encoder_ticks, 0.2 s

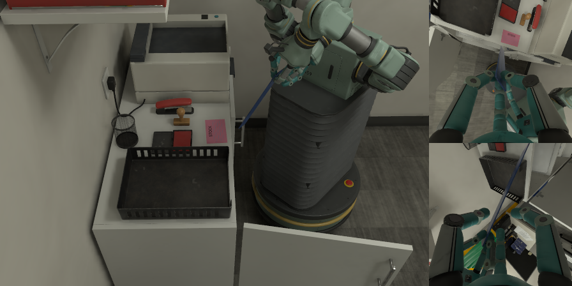R joints 142 -3 -91 100 -136 127 128, 441 59 1117, 80 -21 -56, -3 92 -39, 44, tips 0 -30 146, 26 15 147, -26 15 147. L joints 129 23 -84 66 -97 125 -75, 493 77 1157, 9 -39 -92, 3 -92 39, 0, tips 0 8 146, 5 -4 145, -4 -4 146. Torso joints 167. Camera 1306 623 1876, -50 -49 -72, -70 72 -1
3666,2017,1014,3186,505,3496,3504,44,0,-30,146,26,15,147,-26,15,147,3521,2310,1087,2794,950,3471,1195,0,0,8,146,5,-4,145,-4,-4,146,167

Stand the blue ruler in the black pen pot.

3653,2022,1006,3189,496,3488,3508,36,0,-26,146,22,13,147,-22,13,147,3521,2310,1087,2793,950,3471,1194,41,0,-21,124,-28,16,113,29,17,111,167
